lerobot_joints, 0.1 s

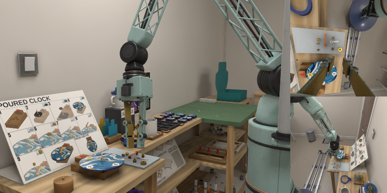R joints -37 32 126 37 26 -83, 458 434 901, -15 22 -96, -98 5 17, 37. Torso joints 89. Camera -109 1240 1212, 54 -83 -14, -84 -54 -1
{"j1.pos": -36.8, "j2.pos": 31.8, "j3.pos": 126.1, "j4.pos": 37.1, "j5.pos": 26.3, "j6.pos": -83.3, "grip.pos": 21, "t1.pos": 89.0}

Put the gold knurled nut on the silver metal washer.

{"j1.pos": -38.7, "j2.pos": 31.7, "j3.pos": 126.4, "j4.pos": 28.4, "j5.pos": 24.8, "j6.pos": -88.9, "grip.pos": 21, "t1.pos": 89.0}
